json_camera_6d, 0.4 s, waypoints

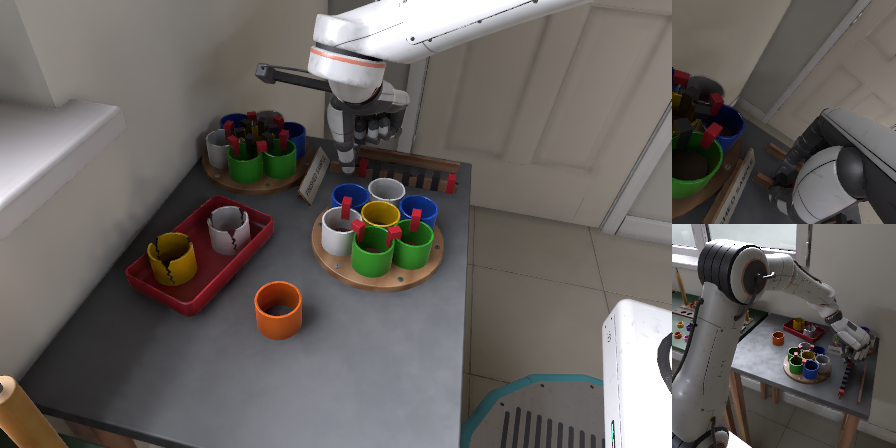R 27 -111 814, -2 70 71, 28 -68 68, 0, tips 22 51 176, 24 81 177, 9 62 97, -14 57 86, -30 57 77. Base. Camera 493, 5 -74 -67
{"arm": {"position": [0.027, -0.111, 0.814], "rotation": [-0.959, -0.216, 0.182, 0.282, -0.678, 0.679], "gripper": 0.000, "thumb": [0.022, 0.051, 0.176], "index": [0.024, 0.081, 0.177], "middle": [0.009, 0.062, 0.097], "ring": [-0.014, 0.057, 0.086], "little": [-0.030, 0.057, 0.077]}, "base": [0.000, 0.000, 0.000]}

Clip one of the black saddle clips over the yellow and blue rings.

{"arm": {"position": [0.030, -0.137, 0.778], "rotation": [-0.993, -0.106, 0.046, 0.108, -0.707, 0.699], "gripper": 0.000, "thumb": [0.024, 0.071, 0.168], "index": [0.027, 0.061, 0.170], "middle": [0.009, 0.062, 0.091], "ring": [-0.014, 0.059, 0.081], "little": [-0.030, 0.059, 0.073]}, "base": [0.000, 0.000, 0.000]}
